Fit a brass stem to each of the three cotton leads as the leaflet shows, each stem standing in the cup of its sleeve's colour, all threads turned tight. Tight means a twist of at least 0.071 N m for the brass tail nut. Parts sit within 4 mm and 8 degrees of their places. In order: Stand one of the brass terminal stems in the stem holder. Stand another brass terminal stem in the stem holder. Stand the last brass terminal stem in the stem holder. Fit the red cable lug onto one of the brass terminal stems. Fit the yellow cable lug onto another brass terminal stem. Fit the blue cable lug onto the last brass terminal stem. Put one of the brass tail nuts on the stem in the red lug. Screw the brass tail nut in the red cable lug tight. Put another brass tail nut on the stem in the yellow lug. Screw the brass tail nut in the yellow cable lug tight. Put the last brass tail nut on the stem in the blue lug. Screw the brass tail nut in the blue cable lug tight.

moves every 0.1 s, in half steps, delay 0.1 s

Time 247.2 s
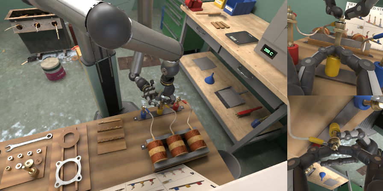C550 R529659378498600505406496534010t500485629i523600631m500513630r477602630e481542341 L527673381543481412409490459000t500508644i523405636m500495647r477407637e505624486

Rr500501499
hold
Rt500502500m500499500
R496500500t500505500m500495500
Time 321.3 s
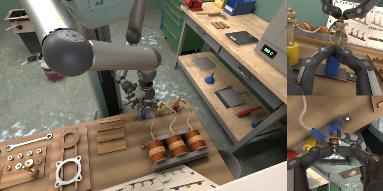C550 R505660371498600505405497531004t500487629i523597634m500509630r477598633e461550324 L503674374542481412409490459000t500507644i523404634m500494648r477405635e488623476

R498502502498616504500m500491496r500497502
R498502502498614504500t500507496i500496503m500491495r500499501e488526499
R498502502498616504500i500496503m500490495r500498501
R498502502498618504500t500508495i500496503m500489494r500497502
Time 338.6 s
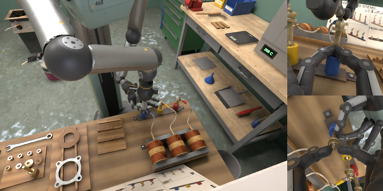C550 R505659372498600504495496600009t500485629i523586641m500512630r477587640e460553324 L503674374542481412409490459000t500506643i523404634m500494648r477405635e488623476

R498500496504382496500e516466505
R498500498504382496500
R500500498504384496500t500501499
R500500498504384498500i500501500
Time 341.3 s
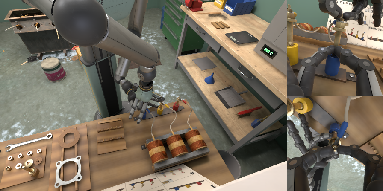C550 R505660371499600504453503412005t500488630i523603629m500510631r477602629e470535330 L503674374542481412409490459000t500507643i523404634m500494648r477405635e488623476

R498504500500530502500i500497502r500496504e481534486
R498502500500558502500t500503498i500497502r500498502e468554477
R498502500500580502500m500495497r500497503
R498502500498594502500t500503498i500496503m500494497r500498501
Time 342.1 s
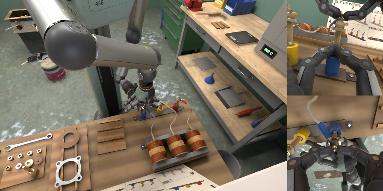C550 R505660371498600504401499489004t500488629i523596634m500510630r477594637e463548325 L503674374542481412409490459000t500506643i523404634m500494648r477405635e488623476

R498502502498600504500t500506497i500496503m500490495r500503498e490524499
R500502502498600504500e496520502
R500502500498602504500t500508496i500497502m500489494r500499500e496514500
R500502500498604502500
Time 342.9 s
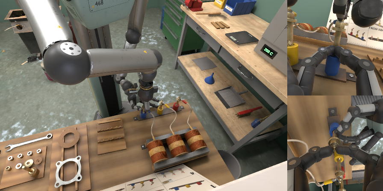C550 R506660371498600504487496599004t500487629i523589639m500509630r477595636e458558324 L503674374542481412409490459000t500506643i523404634m500494648r477405635e488623476

R498504500500558502500t500511493i500497501m500485490r500496503
Ri500497502m500484490r500495503
R498504502500502500500m500484489r500496502
Rt500512493i500498501m500483489
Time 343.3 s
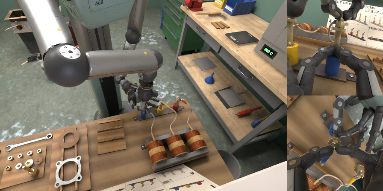C550 R506660371498600504532497595004t500487629i523586641m500509630r477589640e457559324 L503674374542481412409490459000t500506643i523404634m500494648r477405635e488623475

Rt500513492i500497501m500482488r500497501
R498504502502502500500
R498504502500518500500t500513491i500498501m500481487r500496502
R498504502500536502500e500502500
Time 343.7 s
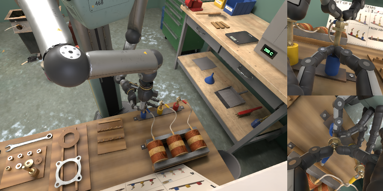C550 R506660371498600504533497594004t500487629i523583642m500509630r477584642e457559324 L503674374542481412409490459000t500506643i523404634m500494648r477405635e488623475

R498504502500546502500t500514491i500498502m500480486r500497502e508490501
R500504502500548502500t500515490i500498502m500479485r500497502
R498504502500530500500e502496500
Ri500497501m500478484r500497501
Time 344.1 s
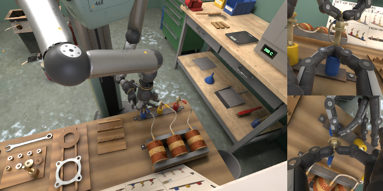C550 R506660371498600504561498579004t500487629i523582643m500509630r477581643e457559324 L503674374542481412409490459000t500506643i523404634m500494648r477405635e488623475

hold
hold
R498502502t500508495i500501500m500488493
R498500502t500501500m500499500r500501500
Rt500499500m500501500
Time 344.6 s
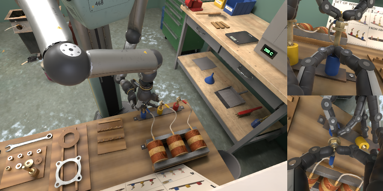C550 R506660371498600504565498576004t500487629i523580644m500509630r477578645e458558324 L503674374542481412409490459000t500506643i523404634m500494648r477405635e488623476

R498498502500494500500r500501500
R500498500502470500500t500498500m500502500
R502498498502442498500m500502500
R500500498502422498500t500498500
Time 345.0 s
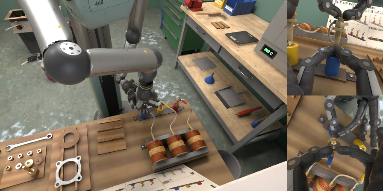C550 R506660372498600504552497585007t500486629i523580645m500510630r477579644e458557324 L503674374542481412409490459000t500506643i523404634m500494648r477405635e488623476

R498500498502410498500
R500500498502404498500t500500499i500508496m500501500r500508496e514474503
R500500498502402498500t500501500i500512493r500513493
R500500496502406496500i500516490m500501500r500514492
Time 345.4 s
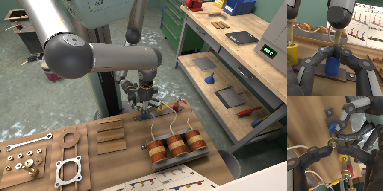C550 R506660372498600504486496599009t500485629i523584643m500512630r477583643e460553324 L503674374542481412409490459000t500506643i523404634m500494648r477405635e488623475

R498500496504406496500i500513491r500513491e512472503
R498500498504404498500r500509493
R500500498502404498500i500506495r500508493
R500502496502402498500i500504496r500506495
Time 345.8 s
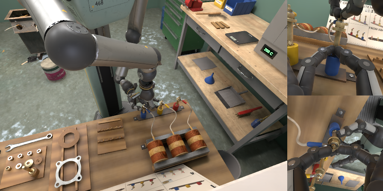C550 R505660372498600504424496565009t500486629i523598633m500512630r477597634e463547325 L503674374542481412409490459000t500506643i523404634m500494648r477405635e488623476

R498502496502410498500i500504496
R500500496502446498500
R500500498502482498500
hold
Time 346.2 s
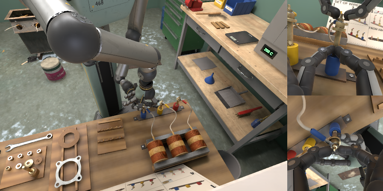C550 R505660372498600504402497518009t500486629i523599633m500512630r477602629e465543326 L503674374542481411409490459000t500506643i523404634m500494648r477405635e488623476

R500502498500500500500
R500502498
Rt500502500m500498500
Rt500505500m500495500
R498504498
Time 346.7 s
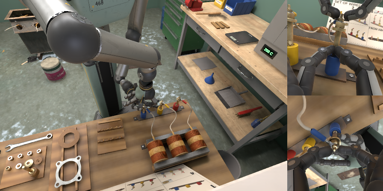C550 R505660371498600504402498517009t500486629i523599633m500512630r477602629e465543326 L503674374542481411409490459000t500506643i523404634m500494648r477405635e488623476

Rt500505500m500495500
R498504498500500502500t500502498m500495497
Ri500502498r500498502
Rt500502497i500501499r500497502
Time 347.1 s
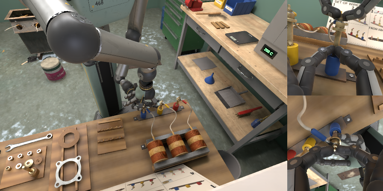C550 R505660371498600504402497518004t500488630i523599633m500510631r477602629e466543326 L503674374542481411409490459000t500506643i523404634m500494648r477405635e488623475

Rt500503498
Rr500498502
Ri500502498r500497503
hold
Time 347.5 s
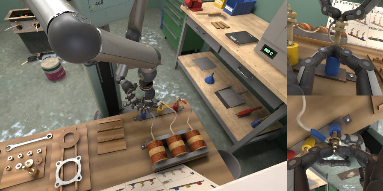C550 R505660371498600504402497518005t500487629i523597634m500510630r477600632e466543326 L503674374542481412409490459000t500506643i523404634m500494648r477405635e488623475

Rr500498501
hold
hold
R498502498500504500500
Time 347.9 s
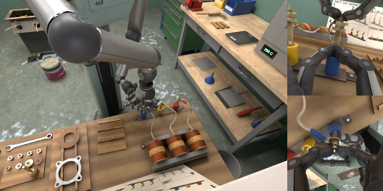C550 R505660371498600504402497518005t500487629i523595636m500510630r477595636e466543326 L503674374542481412409490459000t500506643i523404634m500494648r477405635e488623475

R498502498500520500500e500500500
R500502498500538502500
R500502498500548502500
R498502498500552502500t500504498i500503497m500494497
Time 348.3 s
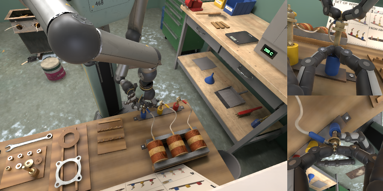C550 R505660371498600504407496536005t500487629i523595636m500510630r477593637e465543326 L503674374542481412409490459000t500506643i523404634m500494648r477405635e488623476

R498502498498552502500
R498504498498552502500t500505497i500503498m500492496r500504497
R500504500498554502500
R498504498500550502500t500507496i500503498m500490495r500503498
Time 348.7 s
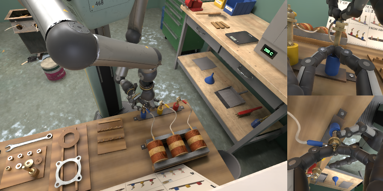C550 R506660372498600504427496569006t500487629i523594636m500510630r477594637e463547325 L503674374542481411409490459000t500506643i523404634m500494648r477405635e488623476

R498504498500538500500
R496504498500524500500t500508496m500489494
R496504498500518502500i500499500m500488493r500499500
R496504498500518502500
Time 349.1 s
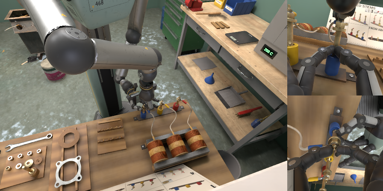C550 R506660372498600504447495585005t500487629i523596635m500510630r477596635e462550325 L503674374542481411409490459000t500506643i523404634m500494648r477405635e488623476

R496504498500518502500t500509495i500498501m500487492r500499501
R496504498500516500500i500494504m500486492r500495504
R496504498500510500500
Rt500510494i500493504m500485490r500498502
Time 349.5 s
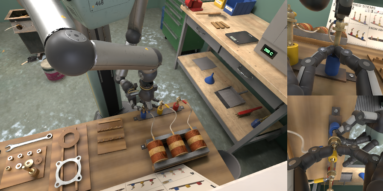C550 R506660372498600504458496591005t500487629i523592637m500510630r477594637e461551324 L503674374542481411409490459000t500507643i523404634m500494648r477405635e488623476

Rt500511494i500495503m500484490
hold
R496504498500504502500t500512493i500497502m500483489
R496504498500520502500i500497502m500482488r500501499e502500502
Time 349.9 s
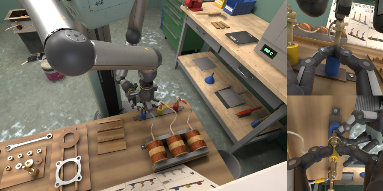C550 R506660371498600504459495591005t500487629i523587641m500510631r477591638e461551324 L503674374542481411409490459000t500507643i523404634m500494648r477405635e488623476

R496504498500538502500
R496504500498550502500t500513492i500497501m500481487r500500499
R498504500498558502500i500497501m500480486r500501499
R498504500500560502500
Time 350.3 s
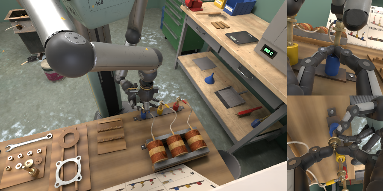C550 R506660371498600504487496599004t500487629i523583642m500509630r477588640e461552325 L503674374542481411409490459000t500506643i523404634m500494648r477405635e488623475

R498504500500562502500t500514491i500498501m500479485r500503498
R498504500498564502500
R498504500498558502500t500515490i500498501m500478484r500503498
R498504500500536500500
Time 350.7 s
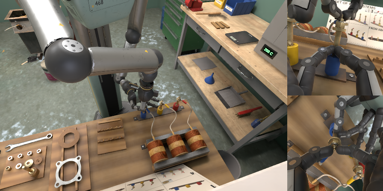C550 R506660371498600504533497594004t500488629i523581643m500509630r477588641e459556324 L503674374542481411409490459000t500506643i523404634m500494648r477405635e488623475

Ri500498501m500478483r500501499
hold
hold
R500500498
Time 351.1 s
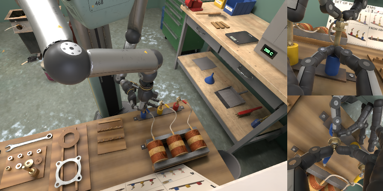C550 R506660371498600504542497591004t500488629i523579644m500509630r477585643e458557324 L503674374542481411409490459000t500506643i523404634m500494648r477405635e488623475

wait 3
R498502500t500509494m500485491r500503498 L505498490
R498504502500502500500t500502499m500497499r500501500 L500498496
Rt500499500m500501500 L496498504
R498502502 L491498517
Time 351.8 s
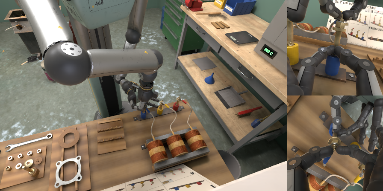C550 R506660371498600504543497590004t500487629i523579644m500509630r477584643e458557324 L503674375543481412410490459000t500507644i523404634m500494648r477405635e488623476

Rt500498500m500501500 L486498527
R496500502m500502500r500499501 L484498531m500509495
R496498502t500495500i500504498m500505500r500503498 L488498523m500509495r500499499
R498498502t500495500i500512494m500507500r500510494 Lt500495498m500510494
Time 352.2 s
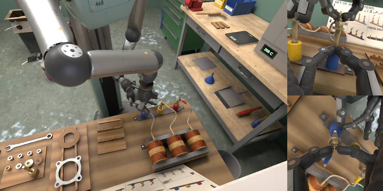C550 R506660371498600504543497590008t500486629i523579644m500511630r477585643e458557324 L501674379543481412410490459000t500508644i523404634m500495648r477405635e487623480

Ri500517490r500508495 Lt500493497i500501501m500514492r500501500
Rt500498500i500516490m500503500r500513491 Lt500492497i500503502m500516492r500502502
Ri500513491r500508494 Lt500491496m500517491r500503502
Ri500508493r500506495 Lt500497499i500507505m500508496r500507504
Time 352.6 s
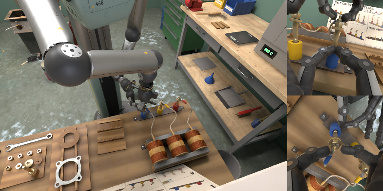C550 R506660371498600504543497590017t500482629i523595635m500517630r477594636e458557324 L500674380543481412410490459000t500507644i523405636m500495647r477405635e487622481

R498498504i500505496r500506495 Lt500499499i500506504m500506497r500504503
R498498506i500502498r500506495 Lt500500499m500505497r500504503
R498498506 Li500501501r500501501
Li500499499r500500499
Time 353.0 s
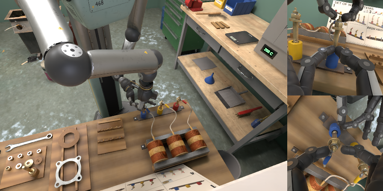C550 R506660372498600504543497590018t500482629i523600631m500517630r477601631e458557324 L500674380543481412410490459000t500508644i523412640m500494647r477410639e487622481

Ri500503497
Li500499499r500499499
R500492502t500497500m500503500 L498500504t500500499i500498499m500504498r500499499
R500474502t500493500m500506500 L497500508t500507501i500495497m500495500r500495497
